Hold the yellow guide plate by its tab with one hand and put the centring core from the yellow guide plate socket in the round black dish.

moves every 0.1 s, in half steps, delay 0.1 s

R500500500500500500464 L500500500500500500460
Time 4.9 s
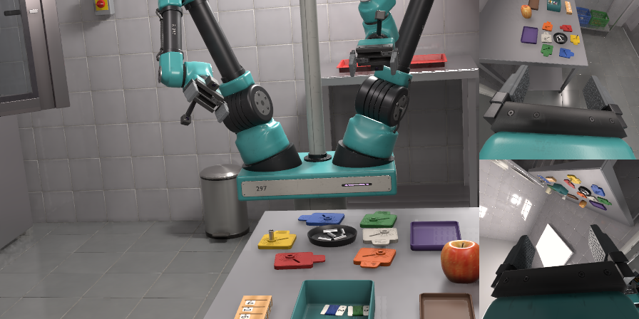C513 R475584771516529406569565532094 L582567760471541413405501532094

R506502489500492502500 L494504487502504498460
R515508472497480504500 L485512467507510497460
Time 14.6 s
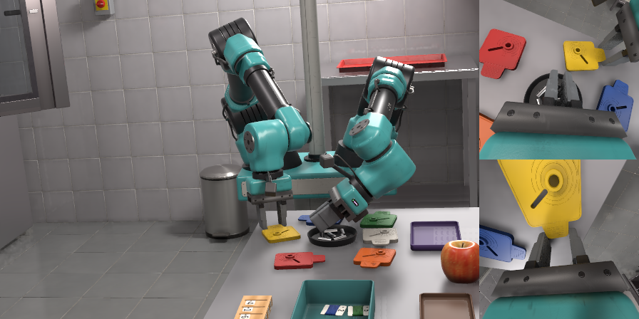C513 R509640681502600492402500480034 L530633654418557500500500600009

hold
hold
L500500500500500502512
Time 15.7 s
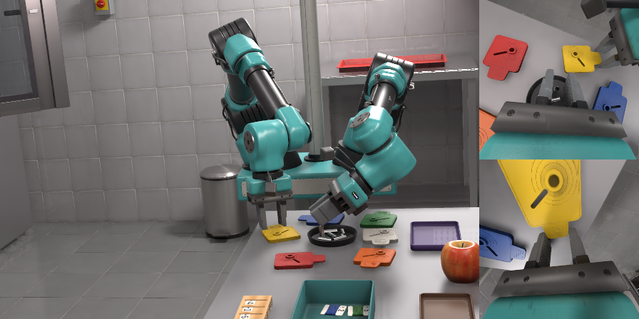C513 R509640681502600492402500480034 L531627654417556500500501600021

L546416530
L559436536
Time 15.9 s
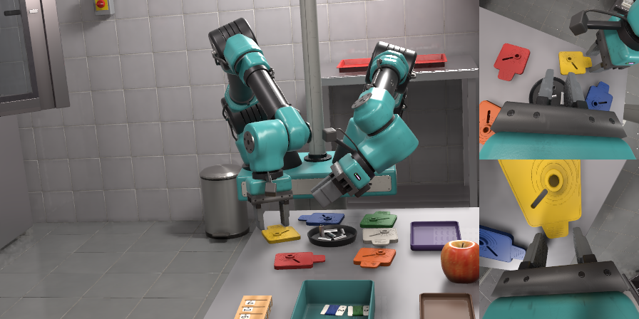C513 R509640681502600492402500480047 L533617655417556499500501600021

L561454536
R500490500 L544474527
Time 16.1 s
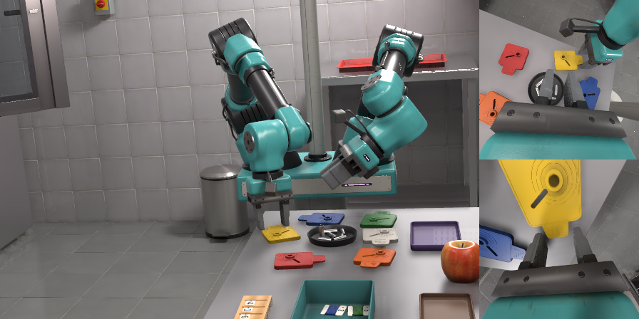C513 R509640681502600492402500480047 L540610659417556499500501600021

R500470500 L520488513
R497444504
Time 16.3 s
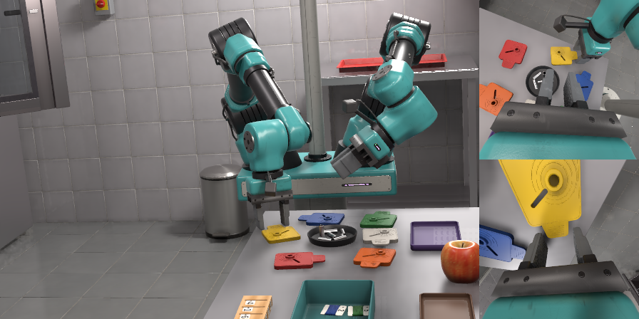C513 R509640681502600492402500480047 L545606662417556499500501600021

R493418509 L500502500
R480410523
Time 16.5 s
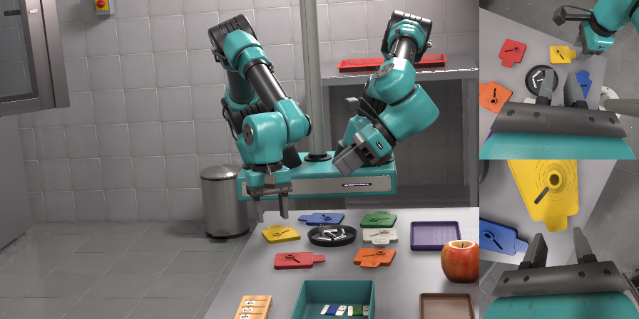C513 R508634682502600491402500480047 L545606663417556500500501600021

R463416541
R453434551
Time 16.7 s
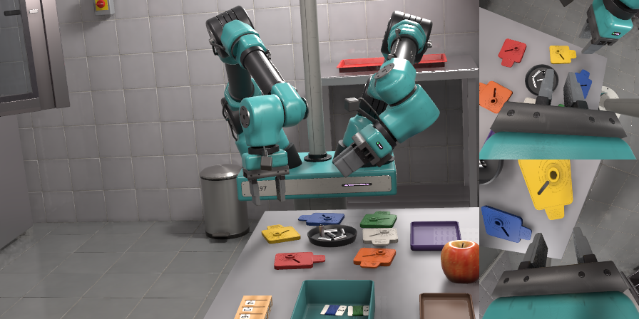C513 R507624684502600491402500480047 L546606663417556500500501600021

R453456551
R465474539
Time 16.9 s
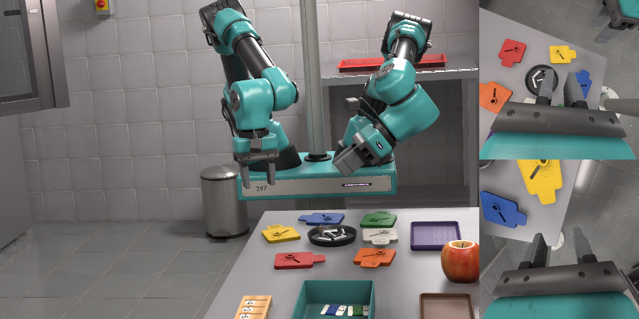C513 R502616689502600491402500480047 L545606663417556500500501600021

R485488518
R497498504
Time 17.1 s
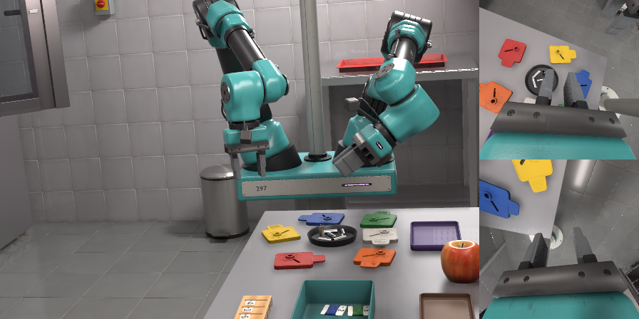C513 R497613694502600491402500480047 L545606663417556500500500600021

hold
hold
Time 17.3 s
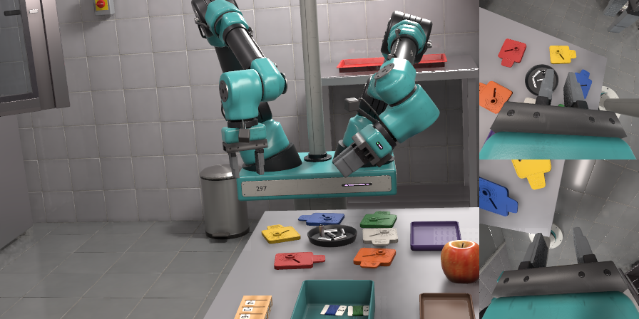C513 R497613694502600491402500480047 L545606663417556500500500600021

hold
hold
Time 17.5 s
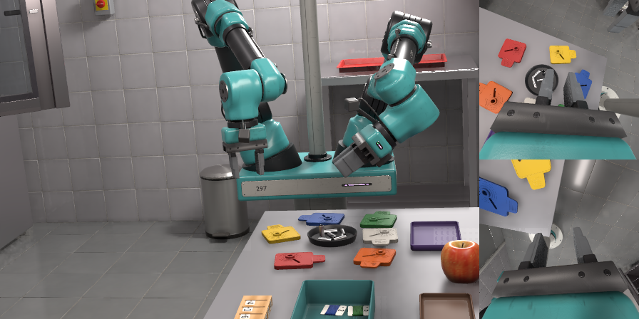C513 R497613694502600491402500480047 L545606663417556500500500600021

hold
hold
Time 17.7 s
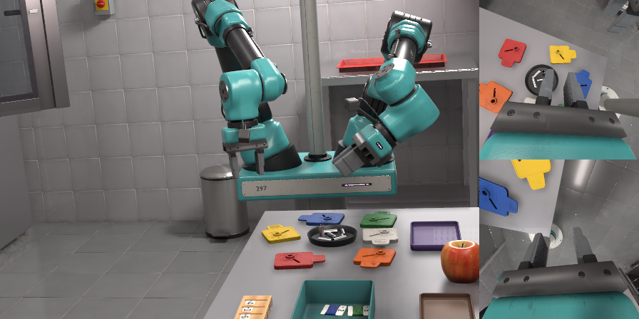C513 R497613694502600492402500480047 L545606663417556500500500600021

hold
hold
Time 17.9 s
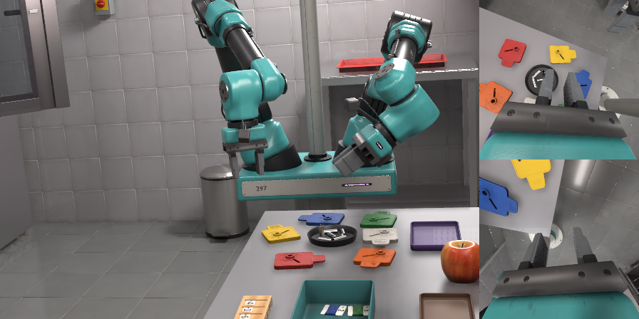C513 R497613694502600492402500480047 L545606663417556500500500600021

done
